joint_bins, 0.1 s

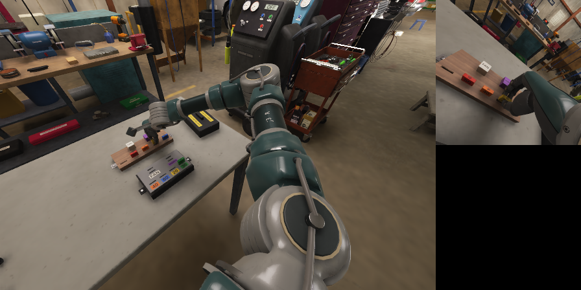R joints 100 63 -119 96 -129 44 -114, 622 -328 51, 9 -2 -100, 98 -18 9, 4, tips 15 37 124, 23 56 125, 6 55 126, -10 41 64, -21 39 57. Torso joints 667. Base. Camera 100 -71 549, 39 -57 -72, -82 -57 0

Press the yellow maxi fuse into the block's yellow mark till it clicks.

134 133 130 136 132 136 125 0 128 128 128 128 128 128 128 128 128 128 128 127 128 128 127 128 128 128 128
